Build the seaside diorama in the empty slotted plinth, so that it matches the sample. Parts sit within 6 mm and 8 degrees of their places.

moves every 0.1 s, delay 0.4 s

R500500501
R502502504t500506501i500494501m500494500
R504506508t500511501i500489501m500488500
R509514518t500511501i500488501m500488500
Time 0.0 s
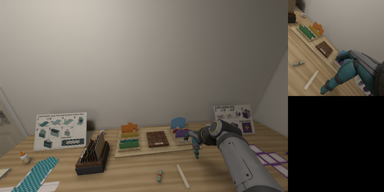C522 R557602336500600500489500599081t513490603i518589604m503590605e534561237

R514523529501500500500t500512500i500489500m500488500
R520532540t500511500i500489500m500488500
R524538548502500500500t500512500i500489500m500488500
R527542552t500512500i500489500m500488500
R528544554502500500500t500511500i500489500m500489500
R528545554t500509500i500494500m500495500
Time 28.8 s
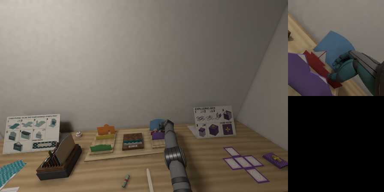C522 R543663436498599517488483598024t513521605i518557605m504558605e539607327

R501507500t500503500i500495500m500495500
Rt500504500i500495500m500495500
Ri500495500m500495500
Rt500504500i500494500m500495500
Rt500504500m500495500
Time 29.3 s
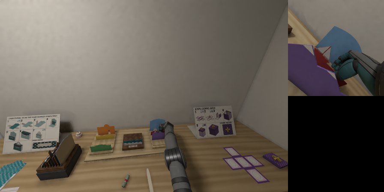C522 R544669436498599517488483598009t513529604i518549605m504551605e540610327

Rt500503500i500497499
Rt500504498i499496498m500499499
Rt501509496i499494497m500499498
R500500500t501512495i499492497m500497498
Rm500497498
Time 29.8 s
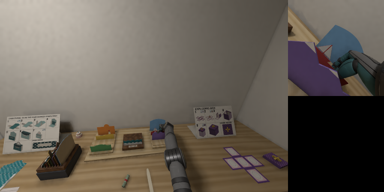C522 R544669436498599517488483598000t513532605i518543606m504544606e540610327

Ri499492497
Rt502510496
hold
Ri500494497
hold
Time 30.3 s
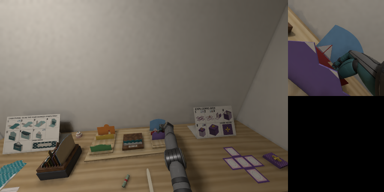C522 R543669436498599517488483598000t513533604i517543605m504544605e540610327

hold
Rt501510497
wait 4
R500496500
R500491500
R500483500
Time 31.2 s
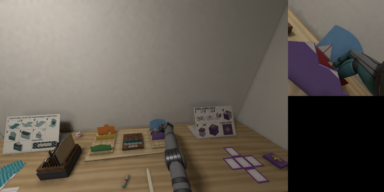C522 R543669436498599517488483598000t513534604i518543605m504544605e540610327

R500478500
R501478500
R501481499
hold
hold
R500498500
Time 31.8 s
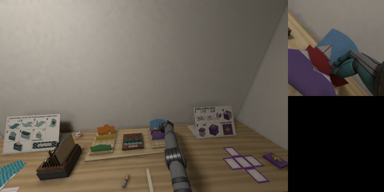C522 R543664436498599517488483598000t513534604i518543605m504544605e539608327

R500499500
hold
hold
R498493499
R494488498
R480483492
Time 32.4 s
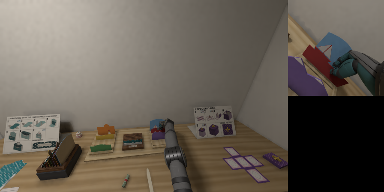C522 R544661436498599517488483598000t513534604i518543605m504544605e539606327

R465482486499500500500
R448487479
R438493475
R432499472499500500500
R431502471498500500500e456480478
R430503471e455487477
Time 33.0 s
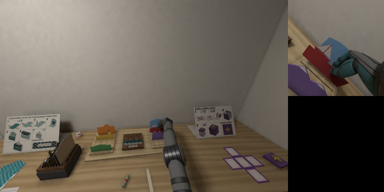C522 R537656434498599517488483598000t513534604i518543605m504544605e533598324

R430504472e455493477
R430505472e457497476
R432505472e458501476
R439507475
R448510479
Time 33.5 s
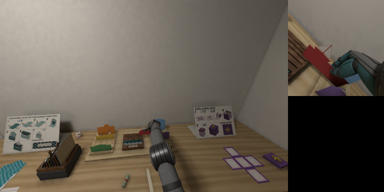C522 R510656423498599515488485598000t513534604i518543605m504544605e516590315

R465513486
R480514492
R493510496
hold
R500502499500500501500
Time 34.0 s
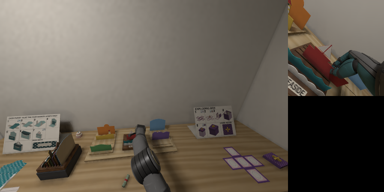C522 R486659413498599515488485598000t513534604i518543605m504544605e503591307

hold
hold
R501499501
hold
hold
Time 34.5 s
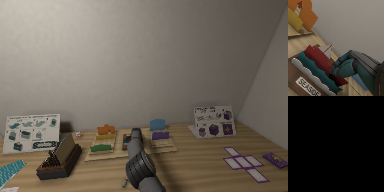C522 R482662411497599515488485598000t513534604i518543605m504544605e501592306

hold
hold
hold
hold
R502499500
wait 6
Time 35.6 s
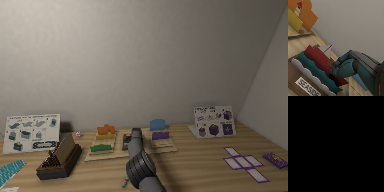C522 R483662411497599515488485598000t513534604i518543605m504544605e502592307

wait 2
R501500499
R501501499
R501502499
R501503500
R501505500
R501506500
R500507500
R501506500
R501506500
